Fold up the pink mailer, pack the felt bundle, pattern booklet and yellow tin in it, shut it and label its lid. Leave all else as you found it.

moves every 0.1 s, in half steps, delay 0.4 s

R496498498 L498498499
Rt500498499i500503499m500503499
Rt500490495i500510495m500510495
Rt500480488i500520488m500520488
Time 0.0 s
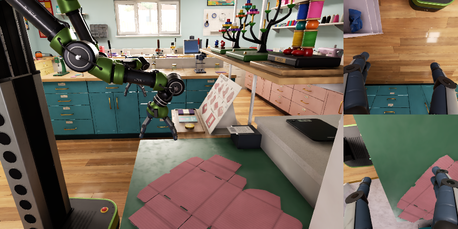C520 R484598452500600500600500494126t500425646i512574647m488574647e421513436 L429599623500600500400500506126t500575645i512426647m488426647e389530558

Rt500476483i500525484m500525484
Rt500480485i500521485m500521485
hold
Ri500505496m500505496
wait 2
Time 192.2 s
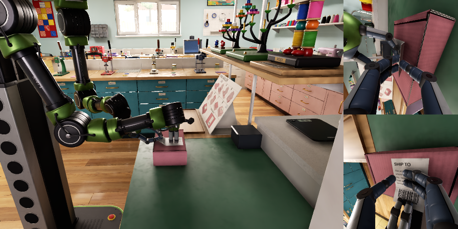C520 R500605462500590544503544410014t500481645i512512644m488512644e416571412 L484604460591542502458591499000t500505644i512492647m488492646e382576521

Ri500516505m500518506 Lt500496498i500507497m500506498
Ri500517505m500519506 L497500501t500498499i500502499m500502499
Ri500518505m500520506 L497496501t500501500i500499500m500499500
Ri500519505m500521506 L496494500t500502500i500498500m500498500
Ri500519505m500521505 L496492500t500503500i500497500m500497500
Ri500519505m500522505 L493494501t500504499i500495500m500495500
R490520497i500520505m500522505 L490494502t500509500i500494500m500495500
Ri500521505m500523505 L487498500t500509500m500496500
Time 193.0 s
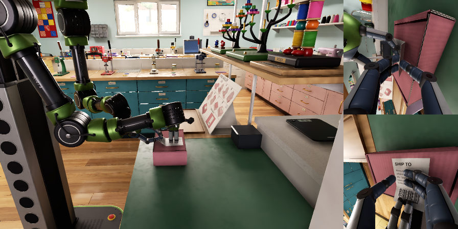C520 R500605462500590544503544410016t500481645i512514645m488514645e416571412 L484604460591542502458591499000t500506645i512491647m488491646e382576521

Rm500523505 L484500501t500509500m500497500
Ri500522505m500524505 L484502501t500508500
Rm500525505 L482504500
Ri500522505 L479504501t500507500
Ri500523505m500526504 L475506501
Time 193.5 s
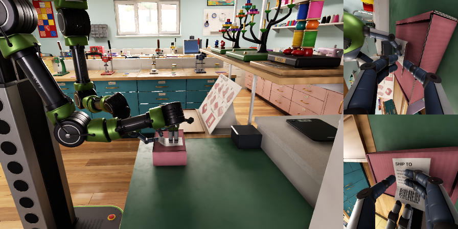C520 R500605462500590544503544410017t500481645i512515645m488515646e415571412 L483603460591541502459591499011t500514645i512485647m488486646e382576521

Rm500526504 L470506501t500507501
Ri500524505m500527504 L470506501
hold
Rm500527505
Ri500524506 Lt500505501
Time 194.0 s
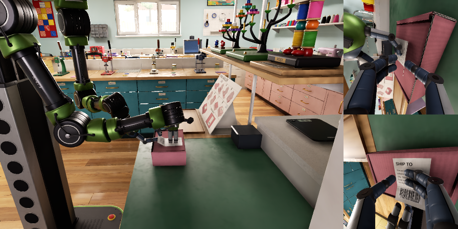C520 R500605462499590544503544410018t500481645i512516646m488516646e415571412 L482602459591541502459591498015t500517645i512484647m488485646e381576522

L498502499
Ri500524505 Lt500503501
Rm500526504 Lt500502501
R494524495 L495500502t500508501i500494499m500494500
R483518494 L465490516t500518500i500486499m500486500
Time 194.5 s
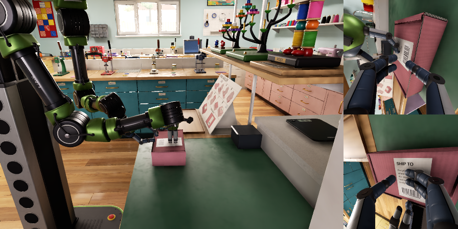C520 R499604462500590544503544410020t500481645i512518646m488518647e415571412 L478603460591541502459591499017t500519645i512484647m488485646e380576523

R468514493498502504500 L433478535495500502500t500525500i500483500m500483500
R454514493 L417470557483500507500t500525499
R447514493 L422464575469500513500t500510500
R445516497m500522503 L435462593460498518500t500497500
R447518498m500519503 L448464606454498519500t500491501
R452520498i500517503m500516503 L461468612455498518500
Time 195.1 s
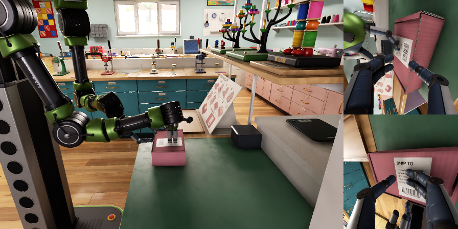C520 R499604462500590544503544410021t500481645i512518647m488519647e414572412 L474602461591541502459591498039t500531645i512474646m488474647e377576526

R454522497i500515502m500514502 L471472615458498517500
R461522498i500513502m500512502 L479474613463498515500
R470522498i500512502m500510503 L487478610466496514500
Ri500511502m500509503 L495480607469496513500
Ri500510502m500508503 L499484603470498511500
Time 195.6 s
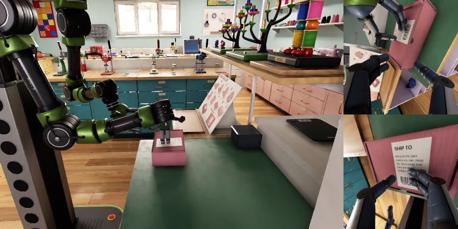C520 R491603461501590543503543410027t500481645i512524649m488526648e406574411 L462596479586551491449583476051t500536646i512467647m488467646e357570540

Ri500509502m500507502 L502488580478498507500
R490518502i500508502m500507502
Ri500508502m500506502
Ri500507502m500506502
Rm500505502 L498498504500500500500
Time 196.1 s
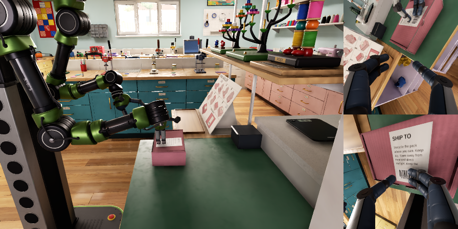C520 R487604461501590543503543410025t500481645i512523648m488524648e403575411 L459592500580556480441569458050t500534646i512467647m488467646e340566519

Ri500506502m500504502
Ri500505502m500504502
R492512503t500496500i500510501m500508501 L500500500
R492488512t500487500i500520500m500518500
R493460514502500501500t500481500i500530499m500529499
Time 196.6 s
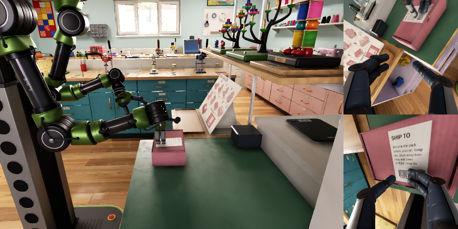C520 R487604461500590543502543410024t500481645i512522647m488522648e402575411 L459591506580556477441566454050t500534646i512467647m488467646e342567511

R489444481500502491500t500484500i500531498m500530498
R486440435497502479500i500524497m500519497
R480446393494502468500i500499499m500499499
R477454374492502462500i500489501m500490500
R477456369491502460500i500486501
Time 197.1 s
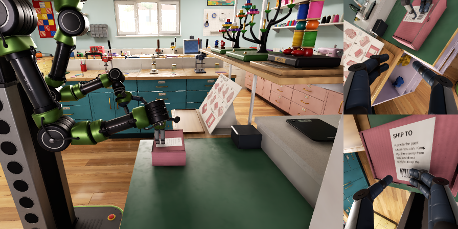C520 R486603462499590543502543410044t500471645i512532647m488532648e402575411 L459591506580556477441566454050t500534646i512467647m488467646e342567511

R477458369491502460500i500491501
R478460375490502461500m500497500
R481464383491502464500
R485472410491500473500
R491482439494500481500
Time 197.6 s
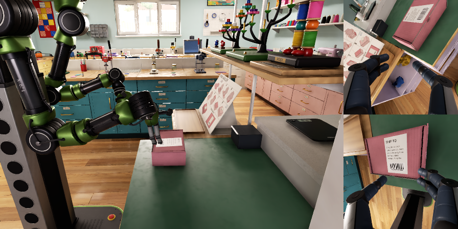C520 R483592444518590540508539408063t500461645i512542646m488541646e393576408 L459590506580556477441566454050t500534646i512467647m488467646e342567511

R493490470
R496496487
hold
hold
hold
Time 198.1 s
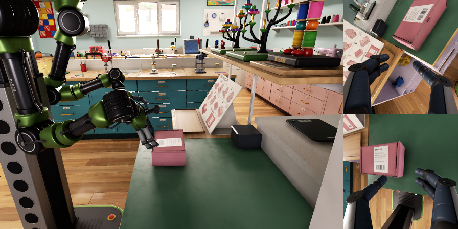C520 R481586423538586536516532407060t500461645i512538647m488539646e386576409 L459591506580556477441566454050t500534646i512467647m488467646e343567511

hold
hold
hold
hold
hold
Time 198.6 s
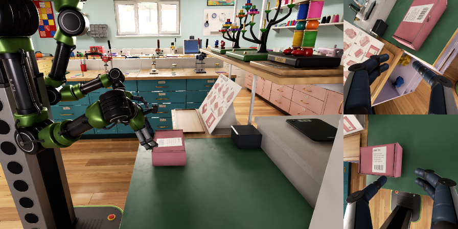C520 R480585422539585535516531406060t500461645i512538647m488539646e385576409 L459591506580556477441566454050t500534646i512467647m488467646e342567511

hold
hold
hold
hold
hold
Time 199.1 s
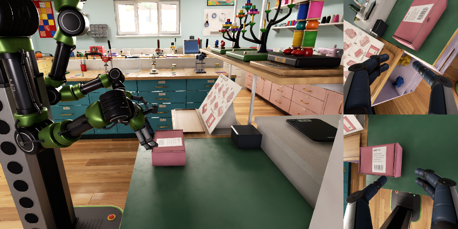C520 R480585422539585535516531406060t500461645i512538647m488539646e385576409 L459591506580556477441566454050t500534646i512467647m488467646e342567511

done
